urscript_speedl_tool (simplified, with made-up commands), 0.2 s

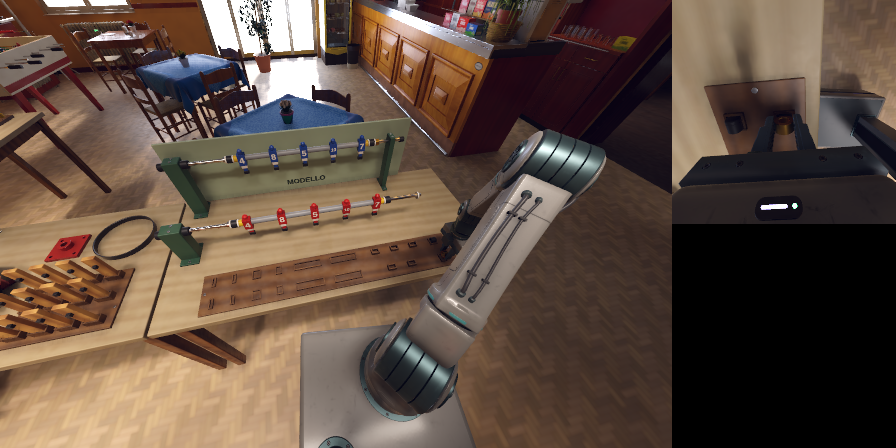R 421 724 471, 0 100 0, 22 0 -98, 26. Base. Camera 765, 0 76 65, 100 0 0

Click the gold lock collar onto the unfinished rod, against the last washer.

speedl(in_tool([0.000, -0.117, -0.156, 0.00, 0.00, 0.00]), a=5)
rq_move(255)
set_base([0.000, 0.000, 0.00])
